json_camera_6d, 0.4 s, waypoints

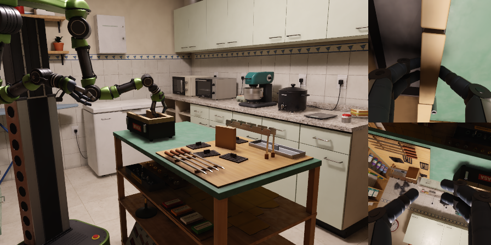R -424 -102 1290, 76 52 39, -55 19 81, 34, tips 0 -26 146, 12 25 147, -12 25 147. L -162 -50 1843, 4 99 13, 85 -11 52, 19, tips 0 18 144, 12 -18 146, -12 -18 146. Base. Camera 440, -2 -98 -20
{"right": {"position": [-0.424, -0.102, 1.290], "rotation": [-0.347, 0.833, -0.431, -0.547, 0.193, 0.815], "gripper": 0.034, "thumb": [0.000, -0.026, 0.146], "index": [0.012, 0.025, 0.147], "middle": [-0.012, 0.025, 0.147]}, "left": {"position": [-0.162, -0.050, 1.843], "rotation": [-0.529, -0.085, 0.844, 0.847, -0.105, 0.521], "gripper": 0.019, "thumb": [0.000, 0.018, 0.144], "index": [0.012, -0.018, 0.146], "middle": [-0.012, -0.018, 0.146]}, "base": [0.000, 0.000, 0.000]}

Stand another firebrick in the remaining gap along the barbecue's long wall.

{"right": {"position": [-0.424, -0.102, 1.290], "rotation": [-0.347, 0.833, -0.431, -0.547, 0.194, 0.815], "gripper": 0.034, "thumb": [0.000, -0.026, 0.146], "index": [0.012, 0.025, 0.146], "middle": [-0.012, 0.025, 0.147]}, "left": {"position": [-0.162, -0.048, 1.844], "rotation": [-0.530, -0.087, 0.843, 0.847, -0.106, 0.521], "gripper": 0.026, "thumb": [0.000, 0.022, 0.145], "index": [0.012, -0.022, 0.146], "middle": [-0.012, -0.022, 0.146]}, "base": [0.000, 0.000, 0.000]}
